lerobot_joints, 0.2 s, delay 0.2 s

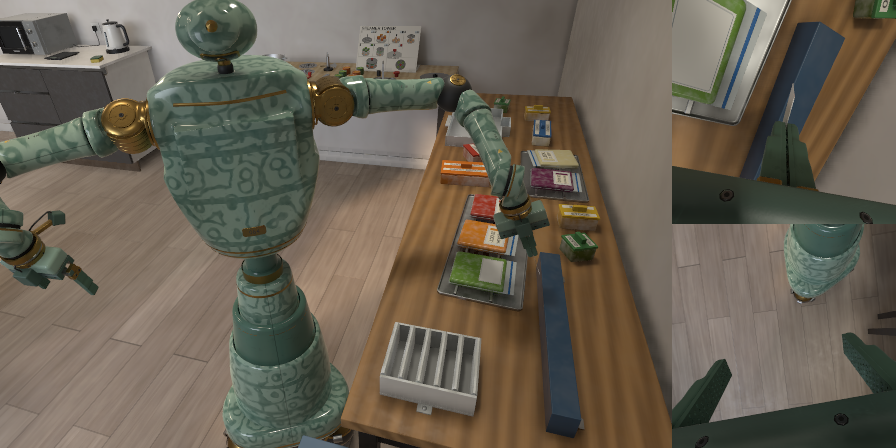R joints 51 83 -53 115 144 -124 100, 294 -397 1094, -31 14 -94, 42 91 0, 110. L joints 2 90 -24 92 82 -70 12, 357 655 1005, 15 38 -91, 32 85 41, 0. Torso joints 448. Base. Camera 1134 32 1702, -82 15 -55, 22 98 -6
{"right_j1.pos": 51.3, "right_j2.pos": 82.8, "right_j3.pos": -52.6, "right_j4.pos": 114.8, "right_j5.pos": 144.1, "right_j6.pos": -124.1, "right_j7.pos": 100.0, "right_grip.pos": 100, "left_j1.pos": 1.7, "left_j2.pos": 90.3, "left_j3.pos": -23.9, "left_j4.pos": 91.6, "left_j5.pos": 82.3, "left_j6.pos": -69.6, "left_j7.pos": 12.5, "left_grip.pos": 0, "t1.pos": 447.8, "forward.pos": 0.0, "left.pos": 0.0, "turn_left.pos": 0.0}

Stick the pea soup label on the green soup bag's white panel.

{"right_j1.pos": 51.4, "right_j2.pos": 82.7, "right_j3.pos": -52.6, "right_j4.pos": 114.9, "right_j5.pos": 144.1, "right_j6.pos": -124.2, "right_j7.pos": 100.2, "right_grip.pos": 100, "left_j1.pos": -1.0, "left_j2.pos": 107.0, "left_j3.pos": -41.8, "left_j4.pos": 102.4, "left_j5.pos": 92.7, "left_j6.pos": -43.6, "left_j7.pos": -2.9, "left_grip.pos": 0, "t1.pos": 447.8, "forward.pos": 0.2, "left.pos": -0.2, "turn_left.pos": 0.0}
